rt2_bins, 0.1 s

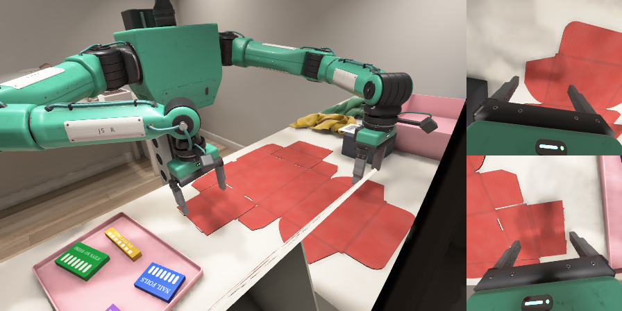R 515 -229 830, 0 8 -100, -1 -100 -8, 104. L 755 117 831, 0 -8 -100, -1 -100 8, 104. Base. Camera 940 -463 1184, -69 55 -46, 66 75 -9

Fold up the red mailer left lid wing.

0 128 127 120 128 128 128 14 128 128 119 128 128 128 14 128 128 128
